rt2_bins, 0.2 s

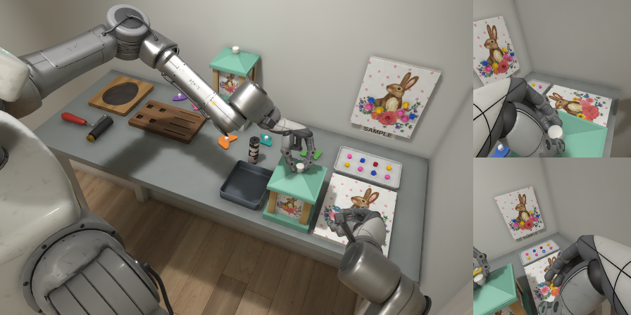R 571 -328 209, 25 70 -67, 94 -34 0, 30, tips 15 27 134, 25 74 135, 6 74 135, -11 74 131. L 659 -148 188, -16 -41 -90, -93 38 -1, 15, tips 16 -34 135, 26 -65 135, 7 -65 135, -12 -47 60. Base. Camera 38 -484 892, 52 48 -71, 69 -72 3

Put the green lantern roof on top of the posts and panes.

0 128 128 128 128 128 128 181 128 128 128 128 128 128 128 128 128 128 128 128 128 128 127 128 128 128 231 129 142 134 130 122 130 128 122 130 128 128 128 128 128 128
